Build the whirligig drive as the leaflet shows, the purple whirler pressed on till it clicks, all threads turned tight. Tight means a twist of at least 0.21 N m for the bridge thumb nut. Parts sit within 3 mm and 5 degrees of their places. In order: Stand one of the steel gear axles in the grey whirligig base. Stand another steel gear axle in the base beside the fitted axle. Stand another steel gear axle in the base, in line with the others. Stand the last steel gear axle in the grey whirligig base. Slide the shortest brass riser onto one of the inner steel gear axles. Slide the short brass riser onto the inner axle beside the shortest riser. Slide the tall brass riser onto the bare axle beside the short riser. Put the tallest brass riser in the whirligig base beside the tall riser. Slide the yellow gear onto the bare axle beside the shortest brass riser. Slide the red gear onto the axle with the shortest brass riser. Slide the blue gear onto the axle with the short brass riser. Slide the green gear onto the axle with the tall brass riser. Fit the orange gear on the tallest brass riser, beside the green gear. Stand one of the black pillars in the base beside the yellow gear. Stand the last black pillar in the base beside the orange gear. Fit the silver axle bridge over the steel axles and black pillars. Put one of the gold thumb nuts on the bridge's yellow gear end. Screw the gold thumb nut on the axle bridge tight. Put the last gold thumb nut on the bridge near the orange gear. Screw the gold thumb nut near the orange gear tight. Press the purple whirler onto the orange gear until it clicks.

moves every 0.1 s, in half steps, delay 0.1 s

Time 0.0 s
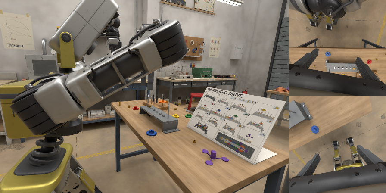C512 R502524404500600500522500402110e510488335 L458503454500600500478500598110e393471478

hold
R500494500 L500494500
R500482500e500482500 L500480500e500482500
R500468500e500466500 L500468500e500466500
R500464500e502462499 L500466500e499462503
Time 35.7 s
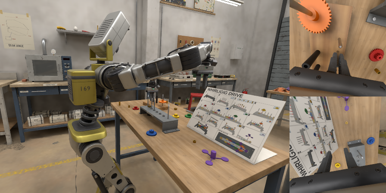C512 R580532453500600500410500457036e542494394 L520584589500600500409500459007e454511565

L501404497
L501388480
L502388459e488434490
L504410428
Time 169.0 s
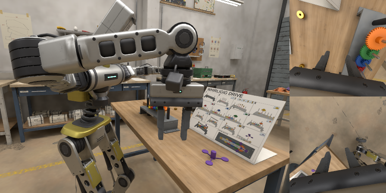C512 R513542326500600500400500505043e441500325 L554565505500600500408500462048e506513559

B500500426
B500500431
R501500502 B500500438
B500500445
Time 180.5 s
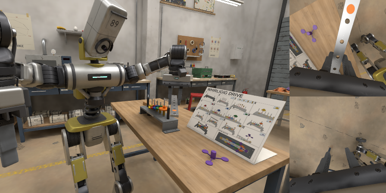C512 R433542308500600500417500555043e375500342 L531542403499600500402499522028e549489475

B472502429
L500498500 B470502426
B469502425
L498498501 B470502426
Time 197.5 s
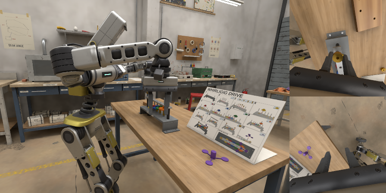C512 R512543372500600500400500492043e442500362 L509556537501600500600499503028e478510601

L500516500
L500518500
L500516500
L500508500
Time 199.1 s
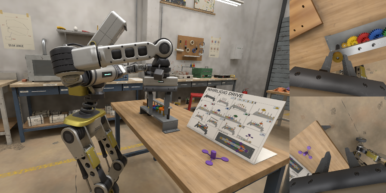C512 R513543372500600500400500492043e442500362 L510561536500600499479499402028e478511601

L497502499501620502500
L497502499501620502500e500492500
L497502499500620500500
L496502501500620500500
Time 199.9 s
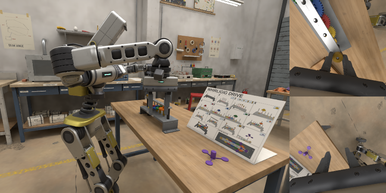C512 R513543372500600500400500492043e442500362 L509561536500600500409500542028e478511601

L498502501500620500500
L499502503500618500500e496494499
L499502503500618500500
L499502503500620500500
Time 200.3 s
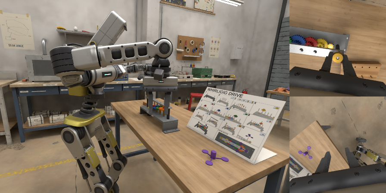C512 R512542372500600500400500492043e442500362 L509561536500600500476500597028e478511601

L499502503500620500500
L499502503500610500500
L500502500500568500500
L500502500500524500500
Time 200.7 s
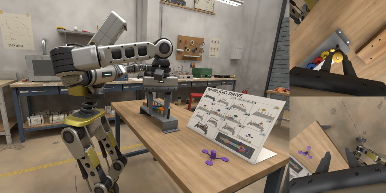C512 R512543372500600500400500492043e442500362 L509561537500600500555500583028e478511601

hold
L498502501500500500500
L498502501500492500512
L498500501500450500500
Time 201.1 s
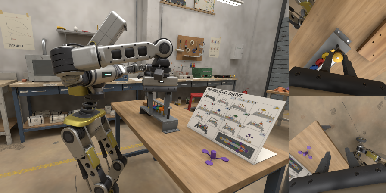C512 R512543372500600500400500492043e442500362 L509561537500600500559500581028e478511601

L498500501500404500500
L500498500500384500500
L502500499500382500500
L501500497500382500500e498492501
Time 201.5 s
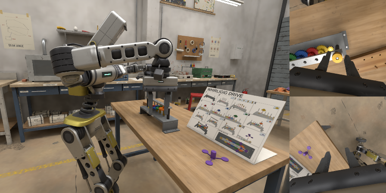C512 R512543372500600500400500492043e442500362 L509561537500600500493500600040e478511601

L499500498500382500500
L500498500500380500500
L500500500500380500500
L502500499500382500500
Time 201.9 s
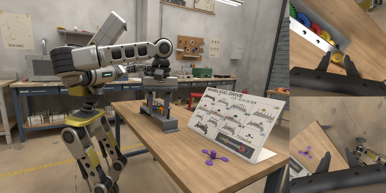C512 R512542372500600500400500492043e442500362 L509561536499600500418499557040e478511601

L501500497500382500500
L499500498500382500500
L500500500500382500500e497492499
L501500502500382500500
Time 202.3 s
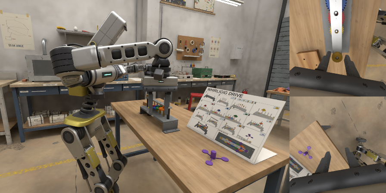C512 R513542372500600500400500492043e442500362 L509561536499600500404499472040e478511601

L502500499500380500500
L500502500500380500500
L503500501502382499500
L501500502502382499500
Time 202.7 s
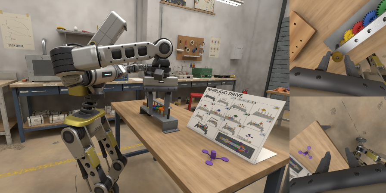C512 R513543372500600500400500492043e442500362 L509561536500600499463499407040e478510601

L500500500500382500500
L500500500500382500500
L501500502500380500500
L501500502500380500500e494496502
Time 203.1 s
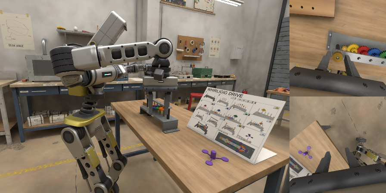C512 R512543372500600500400500492043e442500362 L509561536500600500549500413040e478511601

L498500501500382500500
L500498500500382500500
L498500501500398500460
L500500500500480500500
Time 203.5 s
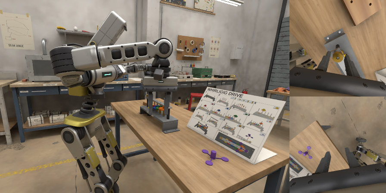C512 R512543372500600500400500492043e442500362 L509561537500600500598500482040e478511602

L500500500500570500500
L500500500500612500500
L499500498500618500500
L499500498500618500500e501494497
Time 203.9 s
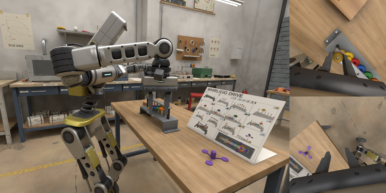C512 R513543372500600500400500492043e442500362 L509561537500600499579499438028e478511602

L499500498500620500500
L499500498500620500500
L497500499500618500500
L497500499500618500500
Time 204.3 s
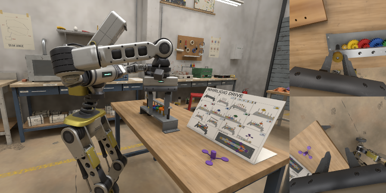C512 R513543372500600500400500492043e442500362 L510561536500600499501499400028e478511601

L497500499500620500500
L497500499500620500500e499492498
L497500499500618500500
L496500499500618500500
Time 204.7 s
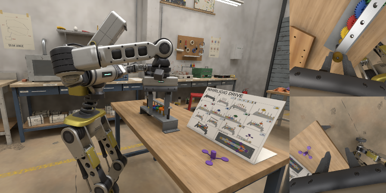C512 R513543372500600500400500492043e442500362 L509561536500600500430500429028e478510601

L496500501500620500500
L496500501500620500500
L496500501500618500500
L496500501500618500500
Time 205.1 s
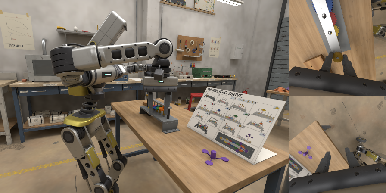C512 R513543372500600500400500492043e442500362 L509561536500600500402500521028e478511601

L498500501500620500500
L498500501500620500500
L499500503500618500500e496494499
L499500503500618500500
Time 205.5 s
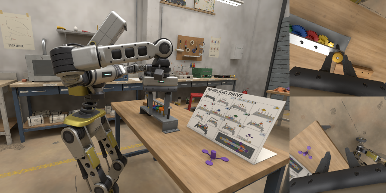C512 R513543372500600500400500492043e442500362 L509562536500600500455500589028e478511601

L499500503500620500500
L499500503500620500500
L501500502500610500500
L500500500500568500500
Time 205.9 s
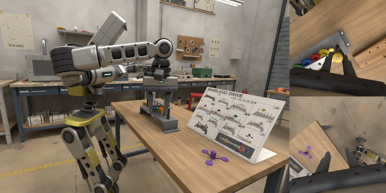C512 R513543372500600500400500492043e442500362 L509562536500600500532500595028e478511601

L500500500500524500500
hold
hold
L498500501500450500511
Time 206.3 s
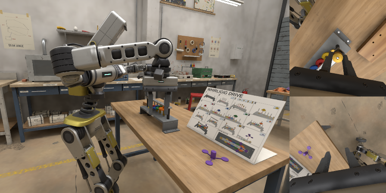C512 R513543372500600500400500492043e442500362 L509562537500600500559500581028e478511601

L498500501500400500500
L500500500500384500500
L500500500500382500500e499496498
L499500498500382500500
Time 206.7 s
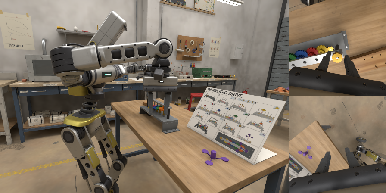C512 R512543372500600500400500492043e442500362 L509562537500600500493500600039e478511601

L501500497500382500500
L499500498500380500500
L500500500500380500500
L500500500500382500500e496494501
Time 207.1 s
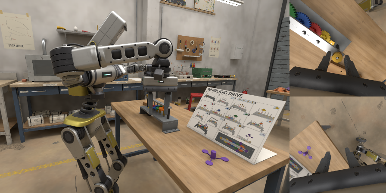C512 R512543372500600500400500492043e442500362 L509562536500600500418499557039e478511601

L502500499500382500500
L502500499500382500500
L500500500500382500500
L502500499500380500500
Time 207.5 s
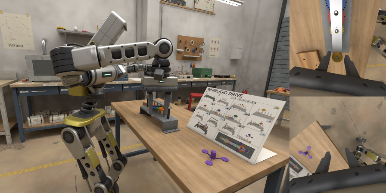C512 R513543372500600500400500492043e442500362 L509562536499600500404499472039e478510601

L502500499500380500500
L500500500502382499500
L500500500502382499500
L501500502500382500500e496494499
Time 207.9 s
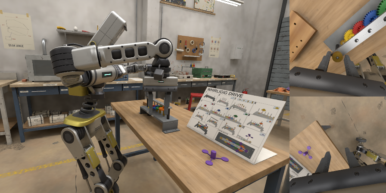C512 R512543372500600500400500492043e442500362 L509562536500600500462500407039e478511601

L501500502500382500500
L500500500500382500500
L500500500500382500500
L501500502500380500500
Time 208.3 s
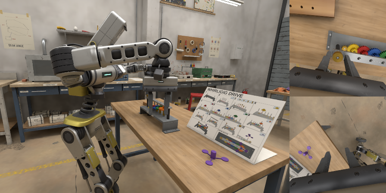C512 R512543372500600500400500492043e442500362 L509562536500600499549500413039e478510601

L499500503500380500500
L498500501500382500500
L500500500500398500460
L500500500500480500500
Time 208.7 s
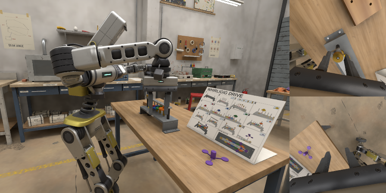C512 R512542372500600500400500492043e442500362 L509562537500600499598500482039e477511602

L500500500500570500500e499492498
L500500500500612500500
L499500498500618500500
L499500498500618500500
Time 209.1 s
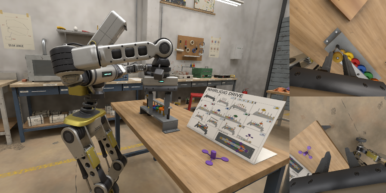C512 R513542372500600500400500492043e442499362 L509562537500600499579499438028e478510602

L499500498500620500500
L499500498500620500500
L497500499500620500500
L497500499500618500500
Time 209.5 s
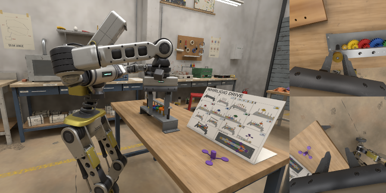C512 R513543372500600500400500492043e442500362 L510562536500600500501500400028e478511601

L497500499500618500500e499496498
L497500499500620500500
L497500499500620500500
L496500499500618500500
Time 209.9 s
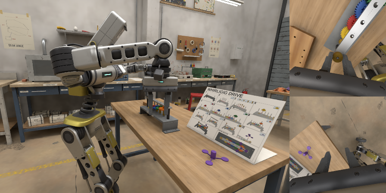C512 R512543372500600500400500492043e442500362 L509562536500600500422500437028e478511601

L496500501500618500500
L496500501500620500500e497496499
L496500501500620500500
L496500501500618500500
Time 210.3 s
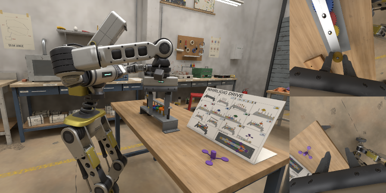C512 R513543372500600500400500492043e442500362 L509562536500600500402500521028e478511601

L498500501500618500500
L498500501500620500500
L499500503500620500500
L499500503500618500500
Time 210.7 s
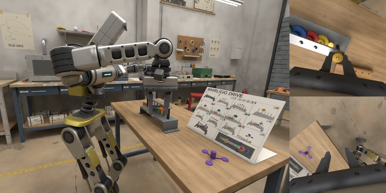C512 R513543372500600500400500492043e442500362 L509562536500600500446500584028e478511601

L499500503500618500500
L499500503500620500500e496494499
L499500503500612500500
L500500500500568500500
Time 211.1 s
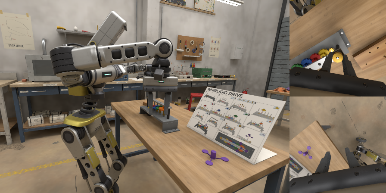C512 R513543372500600500400500492043e442500362 L509562537500600500542500591028e478511601

L500500500500524500500
hold
hold
L498500501500450500512
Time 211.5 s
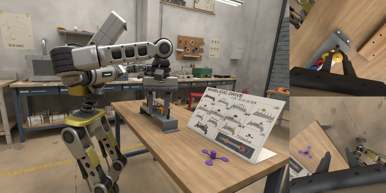C512 R513543372500600500400500492043e442500362 L509562537500600500559500581028e478511602

L498500501500400500500
L498500501500382500500
L500500500500382500500
L501500497500382500500
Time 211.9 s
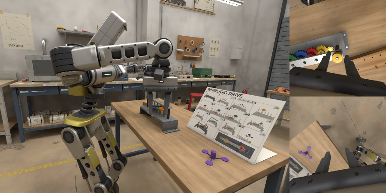C512 R512543372500600500400500492043e442500362 L509562537500600500493500600040e478511602

L501500497500380500500
L500500500500380500500e499496498
L500500500500382500500
L501500497500382500500
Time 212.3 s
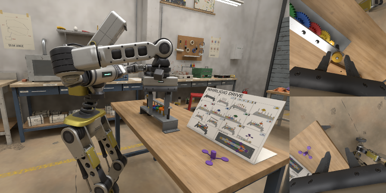C512 R512543372500600500400500492043e442500362 L509562536500600500418499557040e478511601

L499500498500382500500
L502500499500382500500
L501500502500382500500e497498499
L502500499500380500500
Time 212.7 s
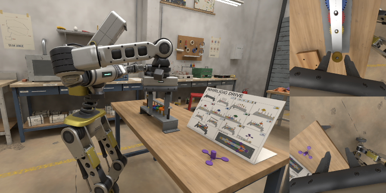C512 R512543372500600500400500492043e442500362 L509562536499600500404499472040e478511601

L502500499500380500500
L500500500500382500500
L501500502502382499500
L501500502502382499500e498494501
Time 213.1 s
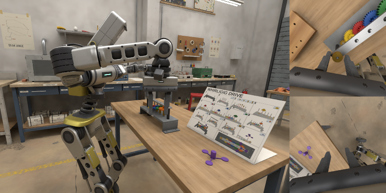C512 R512542372500600500400500492043e442500362 L509562536500600499462499407040e478511601

L500500500500382500500
L500500500500382500500
L501500502500380500500
L501500502500380500500
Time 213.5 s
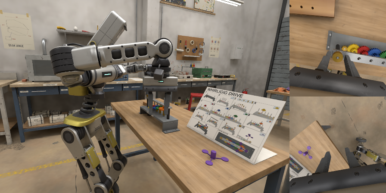C512 R513542372500600500400500492043e442500362 L509562536500600500549500413040e478511601

L498500501500382500500
L498500501500382500500
L500500500500398500460
L500500500500480500500e497492499
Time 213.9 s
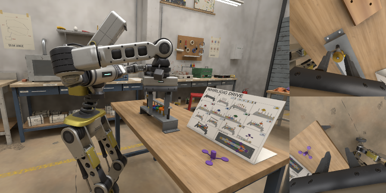C512 R512543372500600500400500492043e442500362 L509562537500600500596500473040e478511602

L500500500500570500500
L500500500500612500500
L500500500500618500500
L499500498500618500500
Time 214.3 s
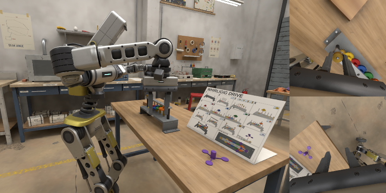C512 R513543372500600500400500492043e442500362 L509562537500600499579499438028e478511602

L499500498500618500500
L499500498500620500500
L497500499500620500500
L497500499500618500500e499494498
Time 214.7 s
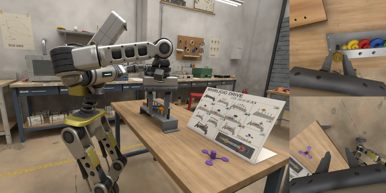C512 R513543372500600500400500492043e442500362 L510562536500600499501499400028e478511601

L497500499500618500500
L497500499500620500500
L497500499500620500500
L497500499500618500500
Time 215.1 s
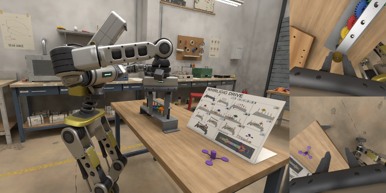C512 R513543372500600500400500492043e442500362 L509562536500600500422500437028e478511601

L497500499500618500500
L496500501500620500500
L496500501500620500500e497496499
L496500501500620500500
